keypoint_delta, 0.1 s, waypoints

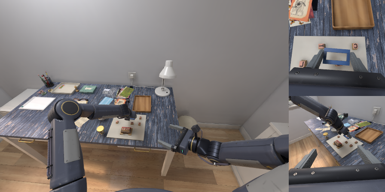R 114 526 319, -75 33 57, 62 6 79, 110. L -108 713 591, 9 85 52, 98 0 -18, 70. Camera 796, 0 65 76, 100 0 0

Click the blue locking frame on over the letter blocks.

R500500500501501501501500501 L484500420484500507501500493
